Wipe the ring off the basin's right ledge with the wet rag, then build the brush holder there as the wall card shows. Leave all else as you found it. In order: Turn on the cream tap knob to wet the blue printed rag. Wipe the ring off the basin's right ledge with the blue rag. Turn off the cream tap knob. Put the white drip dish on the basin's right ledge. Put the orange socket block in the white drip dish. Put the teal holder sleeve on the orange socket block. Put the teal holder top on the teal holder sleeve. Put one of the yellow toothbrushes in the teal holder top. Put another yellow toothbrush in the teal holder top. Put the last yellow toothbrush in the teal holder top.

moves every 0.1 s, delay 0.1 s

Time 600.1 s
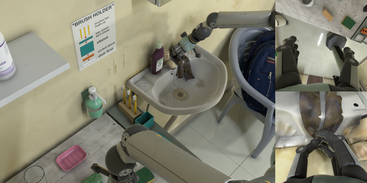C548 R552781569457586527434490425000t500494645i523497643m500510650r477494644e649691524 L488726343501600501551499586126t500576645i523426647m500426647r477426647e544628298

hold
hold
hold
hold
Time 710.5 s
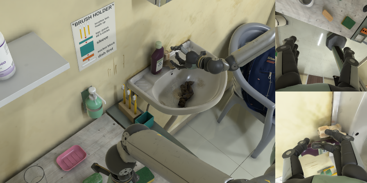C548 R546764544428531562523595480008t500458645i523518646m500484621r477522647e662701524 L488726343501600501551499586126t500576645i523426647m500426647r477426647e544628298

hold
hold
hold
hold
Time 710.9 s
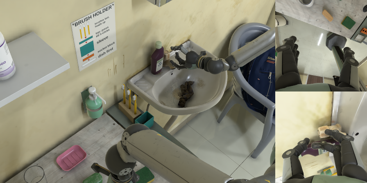C548 R546764544428531562523595480008t500458645i523518646m500484621r477522647e662701524 L488726343501600501551499586126t500576645i523426647m500426647r477426647e544628298

hold
hold
hold
hold
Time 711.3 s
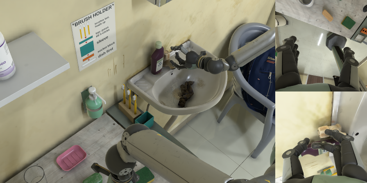C548 R546764544428531562523595480008t500458645i523518646m500484621r477522647e662701524 L488726343501600501551499586126t500576645i523426647m500426647r477426647e544628298

hold
hold
hold
hold
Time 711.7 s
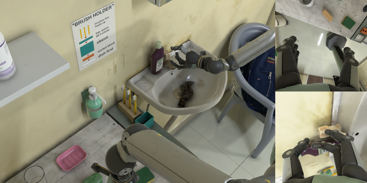C548 R546764544428531562523595480008t500458645i523518646m500484621r477522647e662701524 L488726343501600501551499586126t500576645i523426647m500426647r477426647e544628298

hold
hold
hold
hold
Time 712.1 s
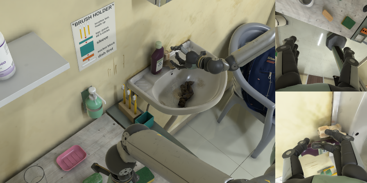C548 R546764544428531562523595480008t500458645i523518646m500484621r477522647e662701524 L488726343501600501551499586126t500576645i523426647m500426647r477426647e544628298

hold
hold
hold
hold
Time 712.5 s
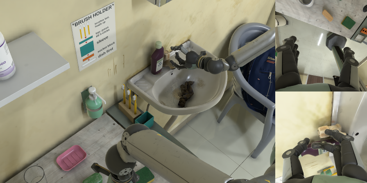C548 R546764544428531562523595480008t500458645i523518646m500484621r477522647e662701524 L488726343501600501551499586126t500576645i523426647m500426647r477426647e544628298

hold
hold
hold
hold
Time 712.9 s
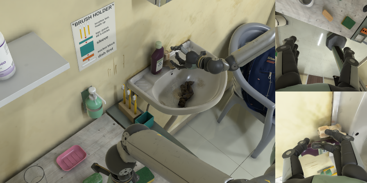C548 R546764544428531562523595480008t500458645i523518646m500484621r477522647e662701524 L488726343501600501551499586126t500576645i523426647m500426647r477426647e544628298

hold
hold
hold
hold
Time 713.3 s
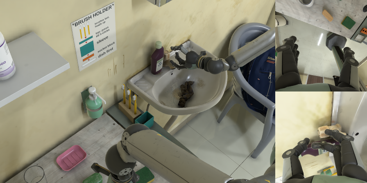C548 R546764544428531562523595480008t500458645i523518646m500484621r477522647e662701524 L488726343501600501551499586126t500576645i523426647m500426647r477426647e544628298

hold
hold
hold
hold
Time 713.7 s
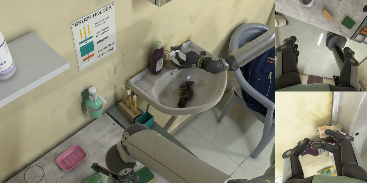C548 R546764544428531562523595480008t500458645i523518646m500484621r477522647e662701524 L488726343501600501551499586126t500576645i523426647m500426647r477426647e544628298

hold
hold
hold
hold
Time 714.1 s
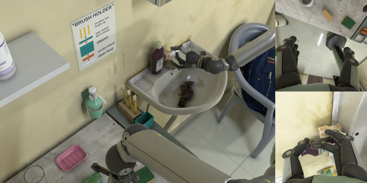C548 R546764544428531562523595480008t500458645i523518646m500484621r477522647e662701524 L488726343501600501551499586126t500576645i523426647m500426647r477426647e544628298

hold
hold
hold
hold
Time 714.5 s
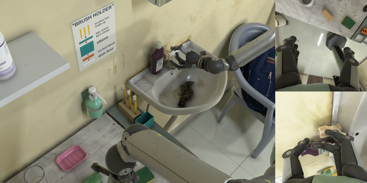C548 R546764544428531562523595480008t500458645i523518646m500484621r477522647e662701524 L488726343501600501551499586126t500576645i523426647m500426647r477426647e544628298

hold
hold
hold
hold
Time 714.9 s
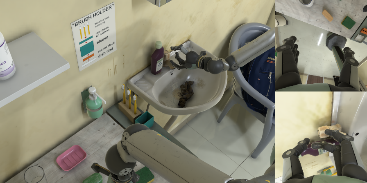C548 R546764544428531562523595480008t500458645i523518646m500484621r477522647e662701524 L488726343501600501551499586126t500576645i523426647m500426647r477426647e544628298

hold
hold
hold
hold
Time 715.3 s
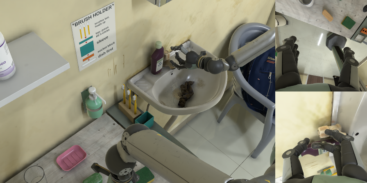C548 R546764544428531562523595480008t500458645i523518646m500484621r477522647e662701524 L488726343501600501551499586126t500576645i523426647m500426647r477426647e544628298

hold
hold
hold
hold
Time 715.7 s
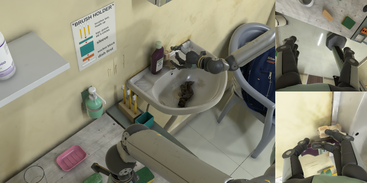C548 R546764544428531562523595480008t500458645i523518646m500484621r477522647e662701524 L488726343501600501551499586126t500576645i523426647m500426647r477426647e544628298

hold
hold
hold
hold
